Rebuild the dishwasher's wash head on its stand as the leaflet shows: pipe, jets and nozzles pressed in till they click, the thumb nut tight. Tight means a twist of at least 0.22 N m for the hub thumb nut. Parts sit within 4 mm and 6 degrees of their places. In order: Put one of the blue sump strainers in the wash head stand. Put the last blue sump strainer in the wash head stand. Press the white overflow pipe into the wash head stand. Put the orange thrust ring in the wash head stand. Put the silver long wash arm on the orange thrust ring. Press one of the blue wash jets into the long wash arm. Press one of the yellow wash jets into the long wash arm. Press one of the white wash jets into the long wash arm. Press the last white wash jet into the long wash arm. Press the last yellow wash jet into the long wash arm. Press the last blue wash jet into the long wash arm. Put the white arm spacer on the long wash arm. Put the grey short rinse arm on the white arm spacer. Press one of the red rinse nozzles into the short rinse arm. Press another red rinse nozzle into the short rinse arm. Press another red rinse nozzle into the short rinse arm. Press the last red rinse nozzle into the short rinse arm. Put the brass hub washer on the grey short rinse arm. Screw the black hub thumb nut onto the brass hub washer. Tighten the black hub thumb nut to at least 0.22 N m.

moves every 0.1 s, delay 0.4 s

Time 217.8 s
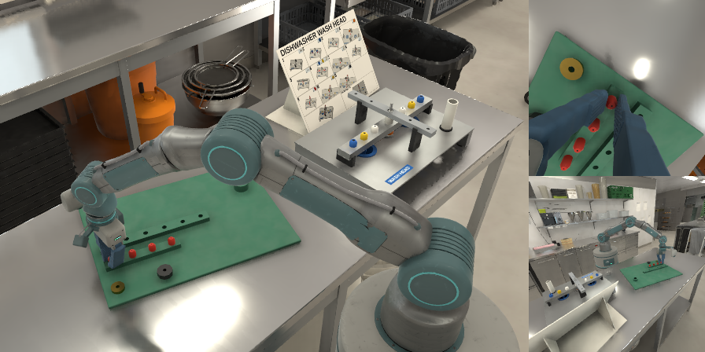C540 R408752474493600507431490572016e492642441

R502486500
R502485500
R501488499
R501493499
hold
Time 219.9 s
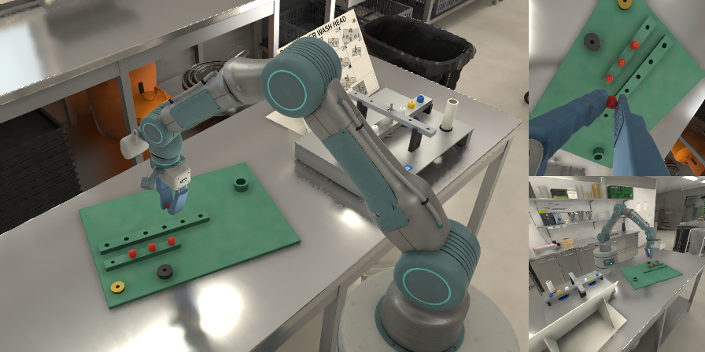C540 R447726495491599508428488568016e520610447

R548488526500499500500
R548489526501498500500
R549490525501498499500
R548491525500498499500
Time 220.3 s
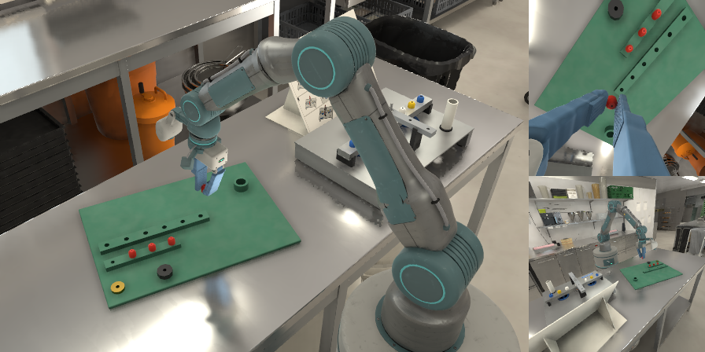C540 R464721505491599507426489566016e532602450

R548492526
R548492526500499500500
R549492525501498500500
R549492525
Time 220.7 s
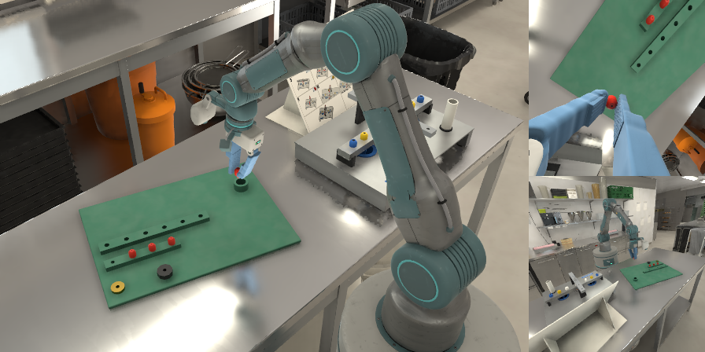C540 R487716517491599508424488564016e543598452

R548493526500499499500
R548494526500498499500
R548495526
R548494526501499500500
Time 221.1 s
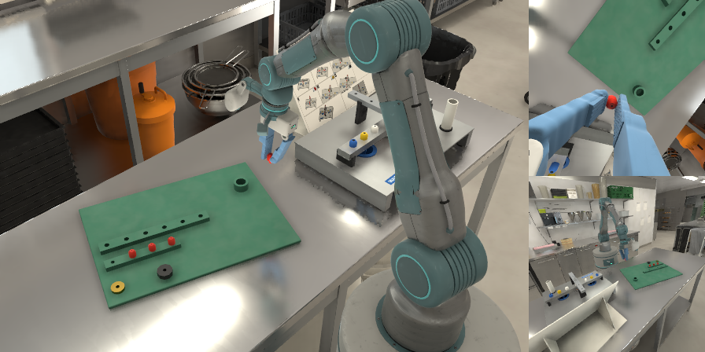C540 R507714528490599507423488562016e553596455

R548495525501499500500
R548496525501498499500
R548496526
R547497526500498499500
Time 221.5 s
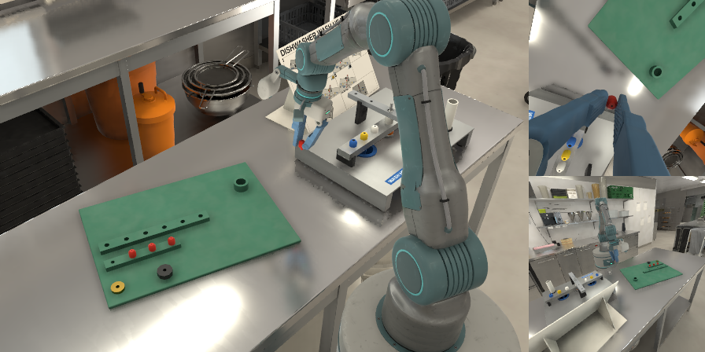C540 R528711539490599507421488560016e562596459

R547497525
R548498525500499500500
R548498525501498500500
R547499525
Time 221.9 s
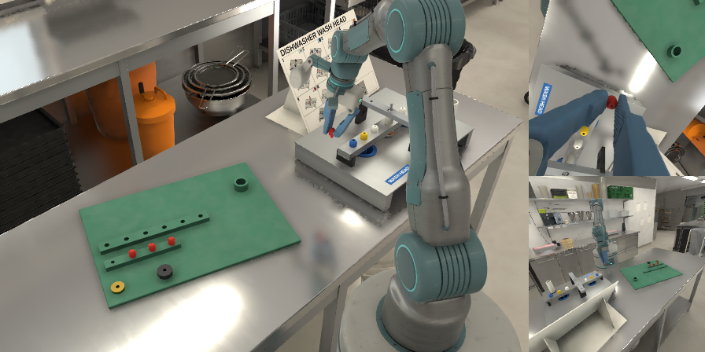C540 R549710551490599507420488558016e570598465

R547500525501499499500
R547501525501499499500
R547502525501498500500
R546503525500498500500
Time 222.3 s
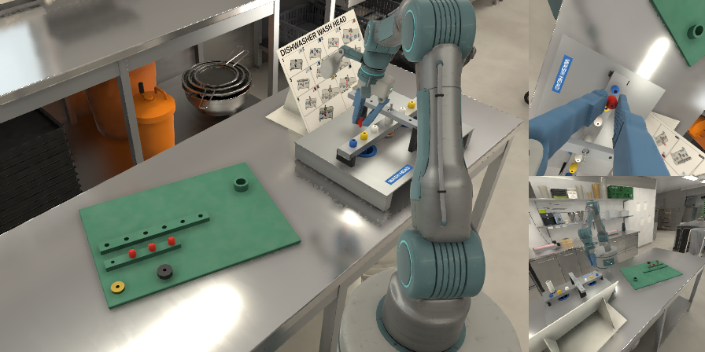C540 R570709562489599507418487556016e578603472

R544505524
R538506520501499499500
R530506514
R518504508501499500500
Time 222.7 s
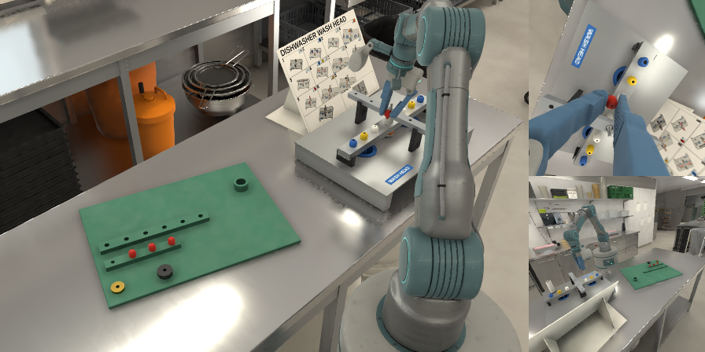C540 R587710572489599507417487555016e587610481

R510502504
R503500502
hold
hold
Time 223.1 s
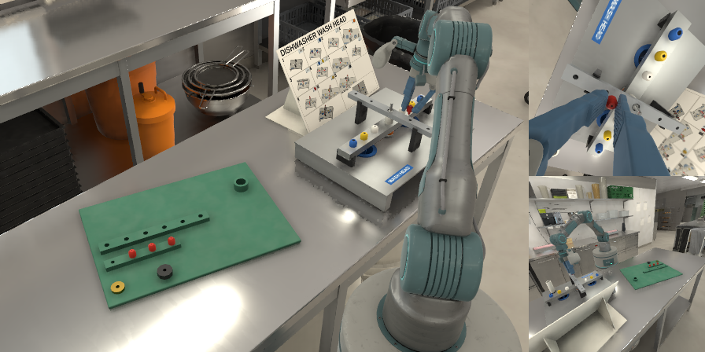C540 R607713582489599506416487553016e595620489

hold
hold
hold
R498499497
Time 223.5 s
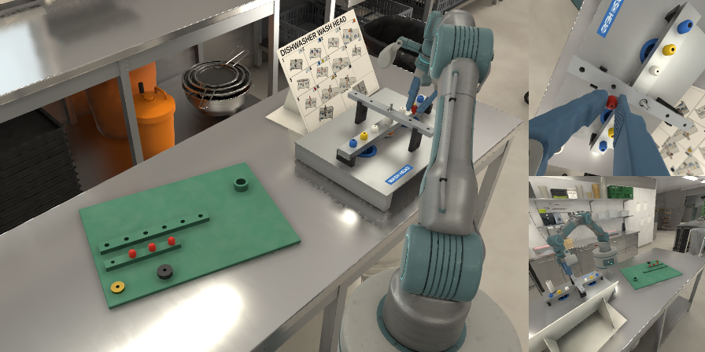C540 R609714584489599507416487552016e597623490

hold
hold
R499498498
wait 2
R497499495
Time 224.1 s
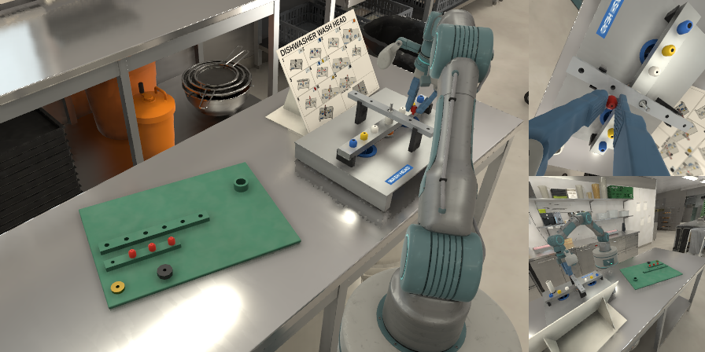C540 R609714583489599507416487552016e597622490

R495500491
R494500490
R495501493
R497503496
R499504497
R500503498
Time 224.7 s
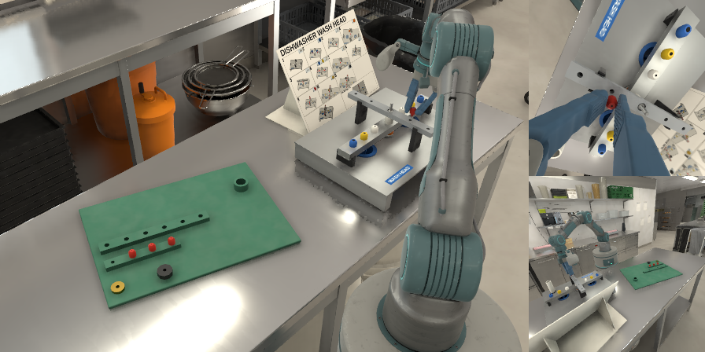C540 R608715581489599507416487552016e596621489

R500503498
R499503499
R499502499
R499502498500494500500
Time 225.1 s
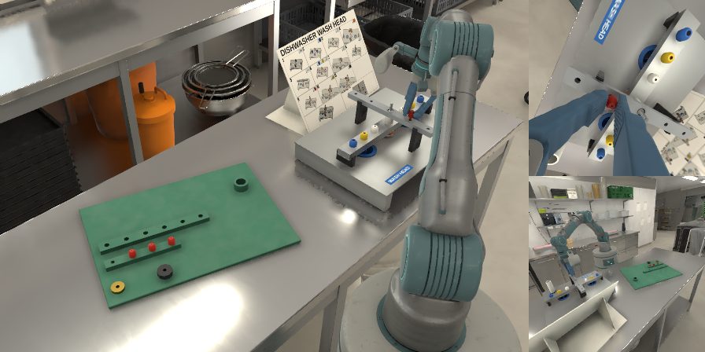C540 R607716580489599507416487552016e596620488

R499502497500486500500
R499501497500482500500
R499501497500480500500
R499501497500480500500
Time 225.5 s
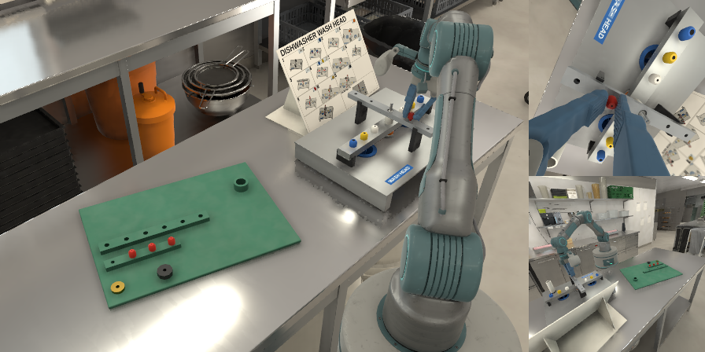C540 R607718580489599507415487551016e596620489

R499501497500480500500
R499502497500480500500
R499502497500480500500
R499502497500480500500
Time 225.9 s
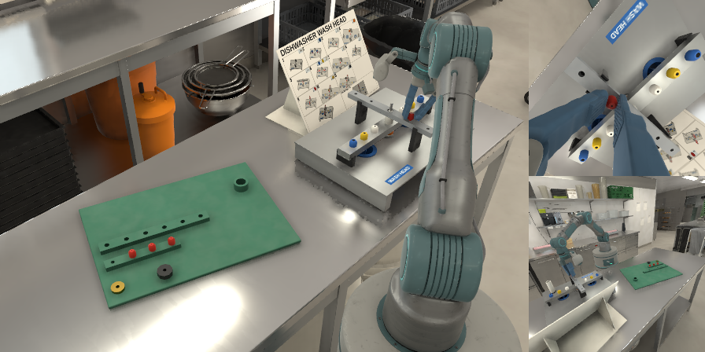C540 R607718580488599503405487527016e596622490

R499502497500480500500
R499503497500480500500
R499503497500480501500
R500504497500480501500
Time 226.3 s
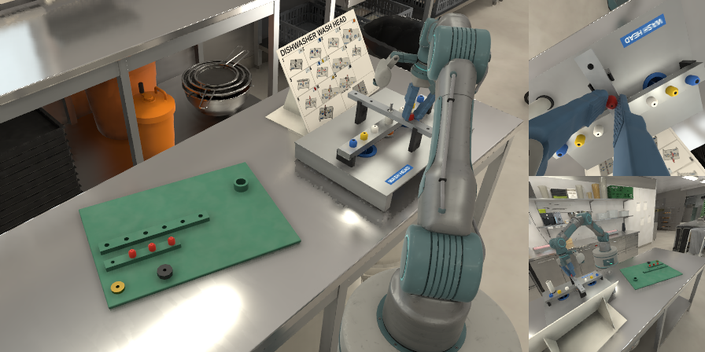C540 R606719579487599500401487499016e596624491

R500504497500480500500
R500504497501480500500
R500504497501480500500
R500503497500480500500
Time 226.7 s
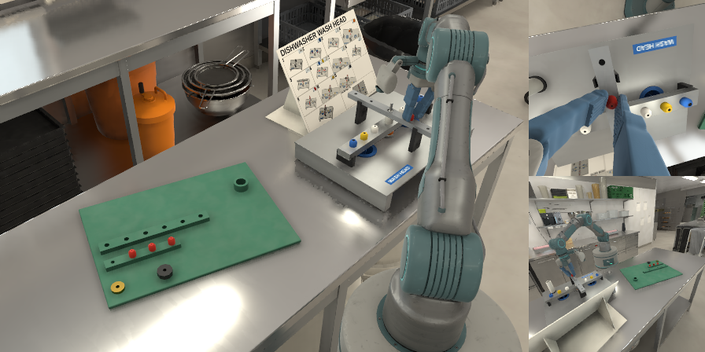C540 R607719578488599496406487470016e596625492

R500503497499480500500
R500502497499486500500
R499501498500494500500
R499500498
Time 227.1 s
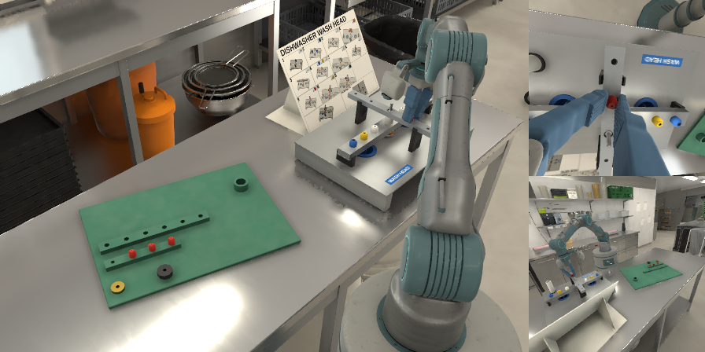C540 R607720578489599494416488447016e596626493

hold
hold
R499498498
R499497498
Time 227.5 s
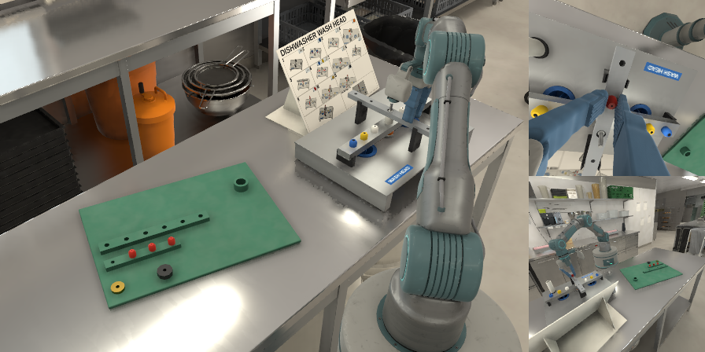C540 R607720577491599491428488432016e595628494

R499496498
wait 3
R500499499
R500500499500500500515
R499500499500500500513
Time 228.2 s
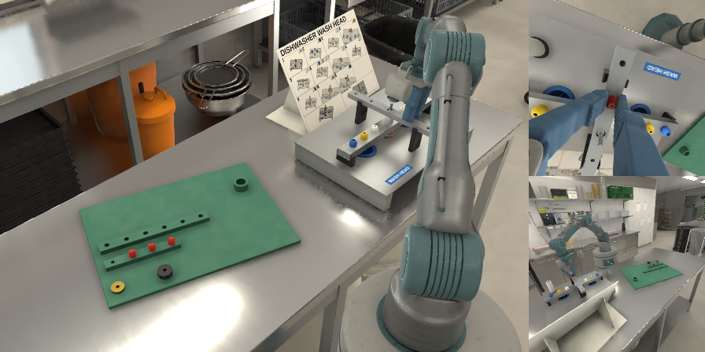C540 R607719577491599491428487432016e595627494

hold
hold
R500497497
R499489497
R497480496
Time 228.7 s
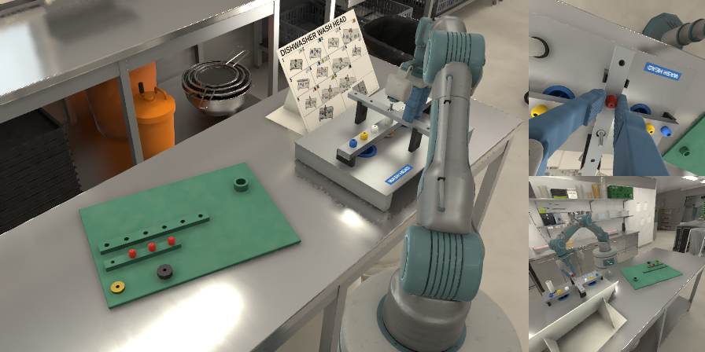C540 R607720578491599491428487431028e595627494

R491475494501501500500
R484475490500504500500
R471481484500507500500
R460488478500510500500
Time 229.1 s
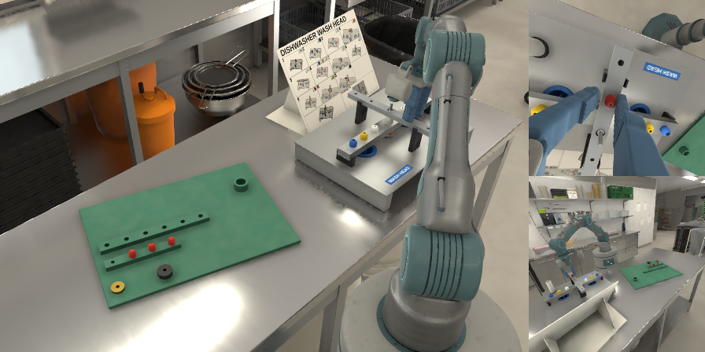C540 R607719577491599491428487431029e595627493

R453494474500512500500
R450499472500513500500
R450503472500513500500
R450505472500512500500
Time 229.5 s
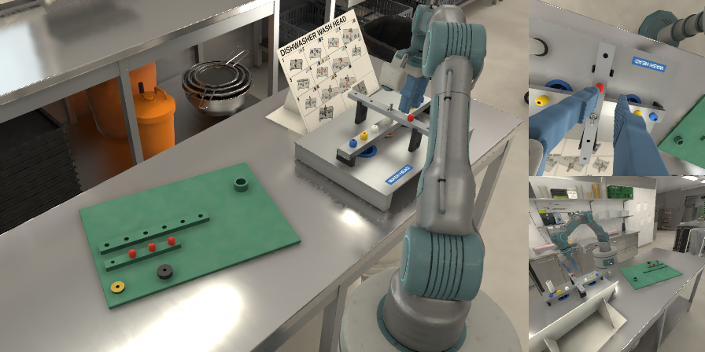C540 R600709574490599492425487436029e591619488

R451507473500512501500
R451508473500513501500
R451508473500513500500
R450509472500512500500
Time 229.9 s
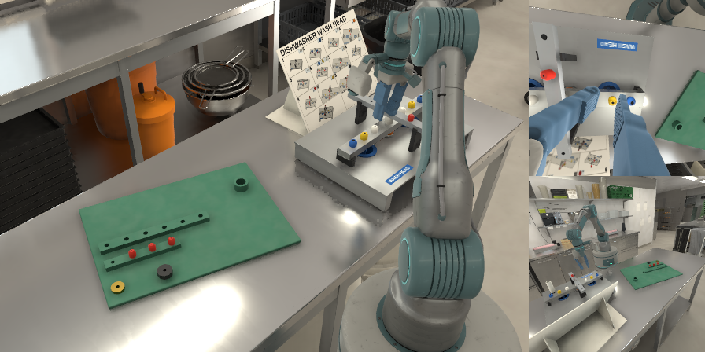C540 R579709563490599494414488451029e582608479

R450510473500512501500
R451510473500512501500
R452510473500512500500
R452511473500512500500
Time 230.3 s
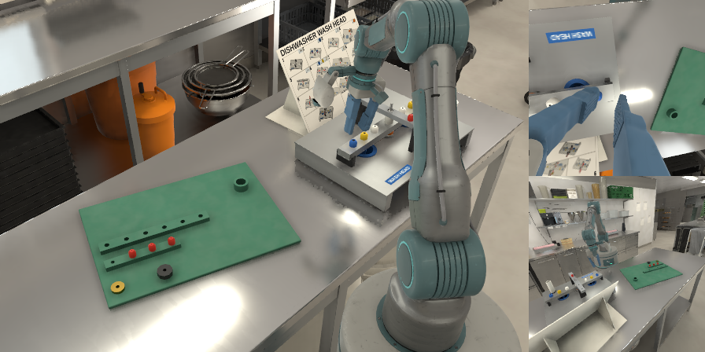C540 R558713552489599496406489468029e573602472

R452512473500513501500
R452511474500513501500
R452511474500512500500
R452511473500512500500
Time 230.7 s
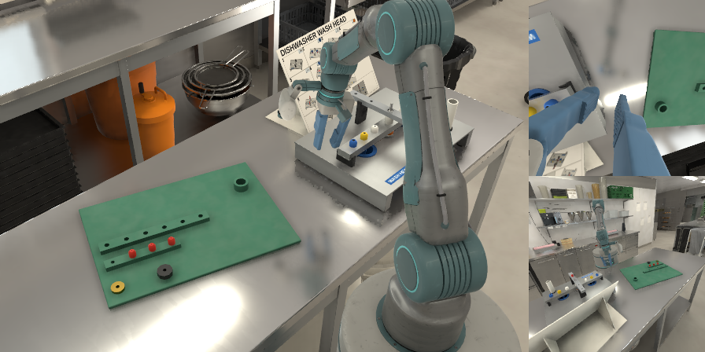C540 R537718541489599498402489486029e564600466

R452511473500512501500
R452511474500512501500
R452512474500512501500
R452512474500513501500
